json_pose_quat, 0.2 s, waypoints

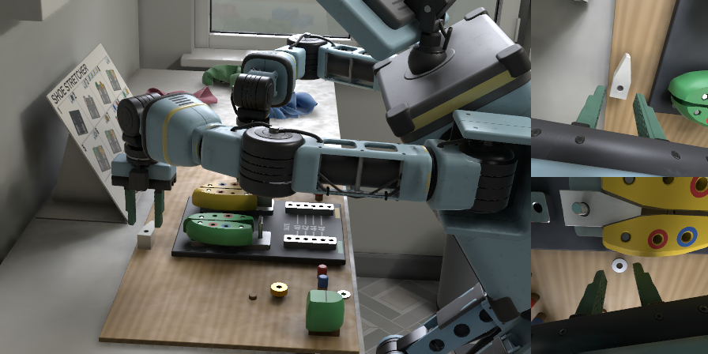R 462 -149 46, 0 0 -100, 97 26 0, 38. L 649 83 66, 0 0 -100, -100 10 0, 40. Base. Camera 379 1466 757, 3 -92 -39, -100 -5 3
{"right": {"position": [0.462, -0.149, 0.046], "rotation": [0.000, -0.608, -0.794, 0.000], "gripper": 0.038}, "left": {"position": [0.649, 0.083, 0.066], "rotation": [0.000, -0.672, 0.741, 0.000], "gripper": 0.040}, "base": [0.000, 0.000, 0.000]}

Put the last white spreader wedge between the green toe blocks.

{"left": {"position": [0.649, 0.083, 0.057]}}
